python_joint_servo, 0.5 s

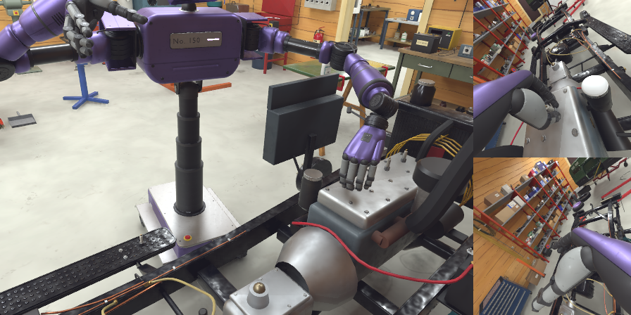R joints 73 75 -22 145 57 -98 147, 623 -460 1492, 85 46 -27, 43 -89 -14, 168, tips 26 -19 216, 37 182 218, 7 183 219, -22 184 213, -49 181 180. L joints 88 41 -98 66 119 -53 -51, 909 361 902, -1 3 -100, -44 90 3, 11, tips 27 -63 217, 37 -100 219, 7 -100 219, -22 -96 213, -48 -99 191. Torso joints 493. Camera 1799 -674 1677, -77 43 -47, 46 88 5
right.servo_j([1.279, 1.307, -0.378, 2.527, 0.996, -1.709, 2.574])
right.gripper.move(0.168)
right.move_thumb(0.026, -0.019, 0.216)
right.move_index(0.037, 0.182, 0.218)
right.move_middle(0.007, 0.183, 0.219)
right.move_ring(-0.022, 0.184, 0.213)
right.move_little(-0.049, 0.181, 0.180)
left.servo_j([1.543, 0.720, -1.714, 1.150, 2.076, -0.929, -0.891])
left.gripper.move(0.011)
left.move_thumb(0.027, -0.063, 0.217)
left.move_index(0.037, -0.100, 0.219)
left.move_middle(0.007, -0.100, 0.219)
left.move_ring(-0.022, -0.096, 0.213)
left.move_little(-0.048, -0.099, 0.191)
torso.move(0.493)

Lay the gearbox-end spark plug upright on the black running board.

right.servo_j([1.281, 1.305, -0.379, 2.528, 0.995, -1.714, 2.575])
right.move_thumb(0.026, -0.018, 0.216)
left.servo_j([1.701, 0.786, -1.970, 1.408, 1.764, -0.605, -0.125])
left.gripper.move(0.000)
left.move_thumb(0.028, -0.083, 0.211)
left.move_index(0.036, -0.088, 0.216)
left.move_middle(0.007, -0.093, 0.217)
left.move_ring(-0.022, -0.095, 0.213)
